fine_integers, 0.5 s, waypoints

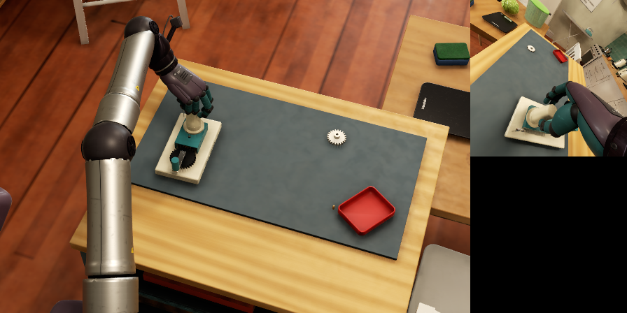R 683 94 127, 1 0 -100, -13 -99 0, 33, tips 16 22 125, 24 71 125, 6 71 125, -10 40 66, -22 39 59. Base. Camera -435 -430 1555, 57 21 -80, 35 -94 0
68335,9440,12714,-31315,2047,-163,3331,1550,2238,12460,2420,7086,12536,636,7053,12515,-964,4047,6554,-2153,3893,5943,0,0,0

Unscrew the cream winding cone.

68108,9526,12620,-30941,5476,-10,852,1831,5703,11257,2209,5265,12025,553,5333,11861,-964,4047,6254,-2053,3893,5743,-1,17,0
